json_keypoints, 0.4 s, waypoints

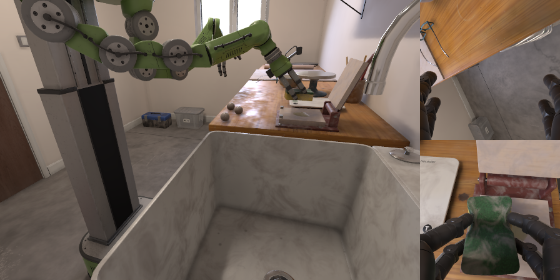R 732 191 961, 61 8 -79, 12 -99 0, 41, tips 18 -28 147, 18 29 147, -18 32 147, -18 -33 147. L 366 645 1006, 25 52 -82, -43 -70 -57, 126, tips 18 74 147, 18 -74 147, -18 -74 147, -18 74 147. Camera 671 -689 1144, -29 86 -42, 95 31 -3
{"right": {"points": [658.0, 182.2, 1055.3, 728.0, 221.5, 961.1, 735.5, 161.2, 961.0], "thumb": [18.4, -27.6, 147.0], "index": [18.4, 29.1, 147.1], "middle": [-18.4, 32.1, 147.0], "ring": [-18.4, -32.9, 147.3]}, "left": {"points": [336.8, 582.9, 1104.9, 334.6, 593.7, 964.8, 398.0, 695.7, 1047.9], "thumb": [18.4, 74.0, 146.6], "index": [18.4, -74.0, 146.6], "middle": [-18.4, -74.0, 146.6], "ring": [-18.4, 74.1, 146.5]}}

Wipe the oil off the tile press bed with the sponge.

{"right": {"points": [662.6, 181.5, 1047.9, 733.1, 213.4, 953.5, 738.9, 169.5, 953.4], "thumb": [18.4, -24.2, 146.3], "index": [18.4, 25.5, 145.9], "middle": [-18.4, 26.8, 146.5], "ring": [-18.4, -27.3, 145.9]}, "left": {"points": [336.4, 583.3, 1105.0, 334.1, 594.0, 964.9, 397.6, 696.1, 1047.9]}}
